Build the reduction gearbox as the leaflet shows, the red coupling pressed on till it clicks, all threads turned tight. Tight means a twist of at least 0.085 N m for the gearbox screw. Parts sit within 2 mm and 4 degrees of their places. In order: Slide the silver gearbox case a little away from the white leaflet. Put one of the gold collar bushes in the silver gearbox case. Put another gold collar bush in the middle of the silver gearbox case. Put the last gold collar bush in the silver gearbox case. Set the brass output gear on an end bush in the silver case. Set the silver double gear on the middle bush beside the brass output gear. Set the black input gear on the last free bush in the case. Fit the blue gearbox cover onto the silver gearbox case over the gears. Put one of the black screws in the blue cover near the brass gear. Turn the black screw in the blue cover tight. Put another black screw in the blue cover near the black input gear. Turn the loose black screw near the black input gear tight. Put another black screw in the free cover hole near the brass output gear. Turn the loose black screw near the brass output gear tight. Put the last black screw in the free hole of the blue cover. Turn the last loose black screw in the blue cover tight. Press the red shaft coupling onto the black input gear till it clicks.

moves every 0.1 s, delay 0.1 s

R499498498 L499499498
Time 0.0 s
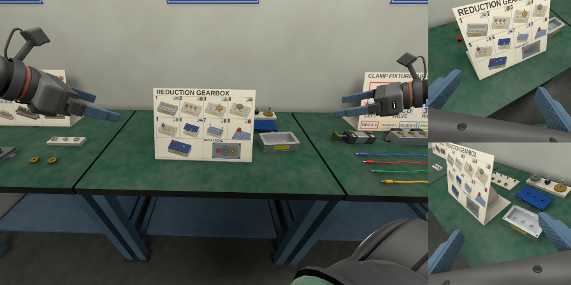C538 R595559371433550555563499577110e656639281 L432548346543565563577510437110e325593263 E477538

Le496494496
Le490482490
L500498499e485474485
Le485469483
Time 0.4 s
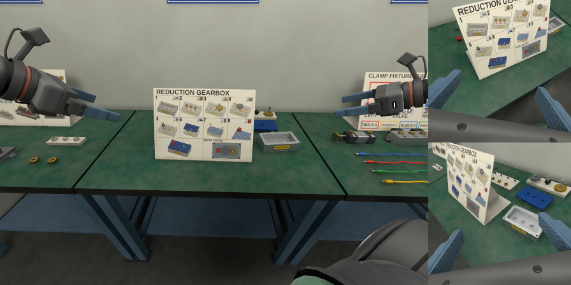C538 R595559370433550555563499577110e657639281 L432548346543565563577511437110e323589261 E477538

R500499499 Le486470483
R500499499 Le487470483
L499499498e490471485
Le491474486
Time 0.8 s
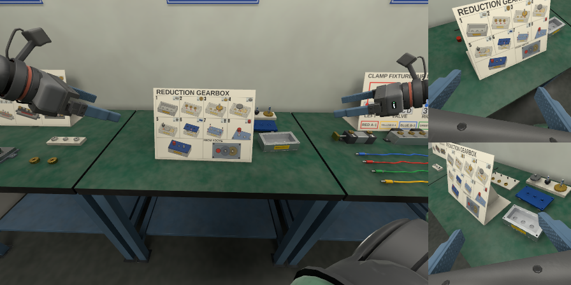C538 R595559371433550555563499577110e656639281 L432548346543565563577511437110e316573252 E477538

Le492472486
Le493474487
Le494472487
Le495473488
